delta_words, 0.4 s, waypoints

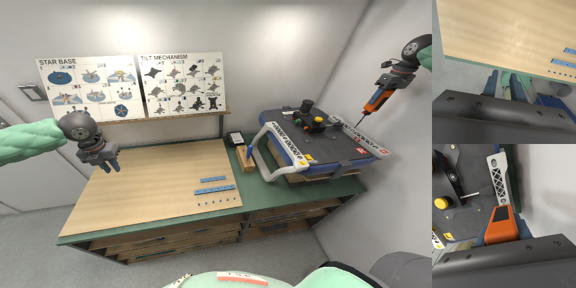R 751 317 626, 1 100 2, 99 -2 16, 42. L -417 471 353, 0 100 0, 99 0 16, 26. Base. Head -6 43. Camera 1531, 0 69 73, 100 0 0

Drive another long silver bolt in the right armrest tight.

R down 1 tipaway 0 close 10 L right 0 B500500500
